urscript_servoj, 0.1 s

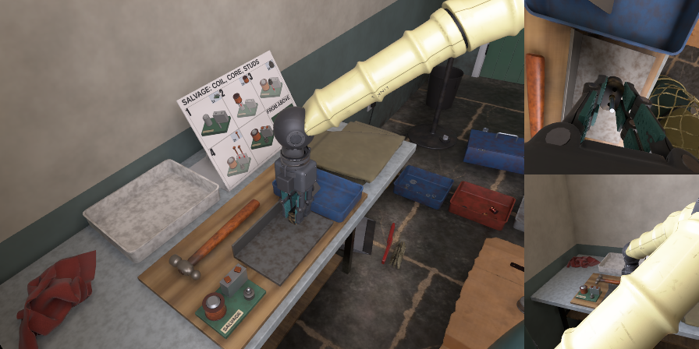R joints 128 18 48 107 122 57 -51, 677 12 90, 0 0 -100, -89 -46 0, 25. Torso joints 525. Camera 100 297 718, 74 -26 -62, -39 -92 -8
servoj([2.2351, 0.3135, 0.8459, 1.8760, 2.1224, 1.0011, -0.8864])
rq_move(198)
set_torso([0.525])

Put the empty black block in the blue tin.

servoj([2.2564, 0.3904, 0.8239, 1.8706, 2.1263, 1.0392, -0.9737])
rq_move(255)
